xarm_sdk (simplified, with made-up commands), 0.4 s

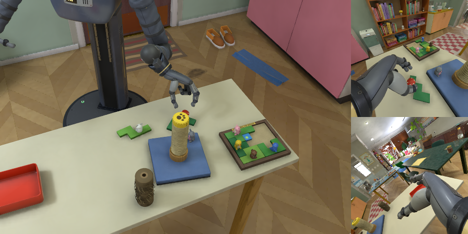R 565 -79 331, 31 90 -30, 95 -30 9, 96, tips 15 -12 123, 21 106 124, 4 106 125, -13 107 122, -28 104 102. L 400 502 90, 50 24 -83, 33 -94 -8, 48, tips 15 -15 124, 23 -78 125, 7 -79 125, -10 -40 66, -22 -39 59. Base. Camera 1342 635 1022, -68 -12 -73, -21 98 4
right.set_servo_cartesian([565.1, -79.1, 330.8, 163.7, -71.5, 88.2])
right.set_gripper_position(850)
right.move_thumb(14.9, -12.0, 123.1)
right.move_index(21.1, 105.6, 124.2)
right.move_middle(3.9, 106.3, 125.3)
right.move_ring(-12.6, 106.7, 121.6)
right.move_little(-28.2, 104.4, 102.2)
left.set_servo_cartesian([399.8, 502.0, 90.3, -174.8, -33.3, 16.6])
left.set_gripper_position(424)
left.move_thumb(15.1, -15.5, 124.3)
left.move_index(23.4, -78.0, 125.5)
left.move_middle(6.6, -78.8, 125.4)
left.move_ring(-9.8, -40.5, 65.8)
left.move_little(-21.6, -39.2, 59.2)
base.move(0.0, 0.0, 0.0)

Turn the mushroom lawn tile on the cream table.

left.set_servo_cartesian([400.0, 502.9, 70.2, -174.8, -33.3, 16.6])
left.set_gripper_position(425)
left.move_thumb(15.2, -15.3, 124.3)
left.move_index(23.3, -78.2, 125.5)
left.move_ring(-9.8, -40.5, 66.0)
left.move_little(-20.9, -39.0, 58.3)
